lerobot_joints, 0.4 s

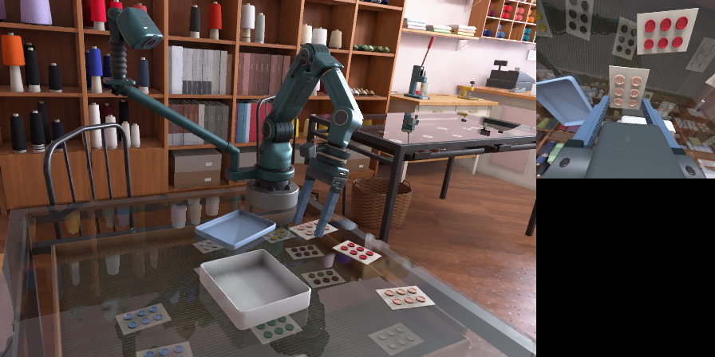R joints -6 25 111 -23 46 -75, 292 -72 66, 4 -28 -96, 99 14 0, 59. Camera 936 -536 426, -83 46 -32, 46 88 8
{"j1.pos": -6.3, "j2.pos": 25.4, "j3.pos": 110.6, "j4.pos": -23.5, "j5.pos": 46.2, "j6.pos": -74.8, "grip.pos": 74}

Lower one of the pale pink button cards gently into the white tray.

{"j1.pos": 12.3, "j2.pos": 38.2, "j3.pos": 87.5, "j4.pos": -22.3, "j5.pos": 50.2, "j6.pos": -95.0, "grip.pos": 70}
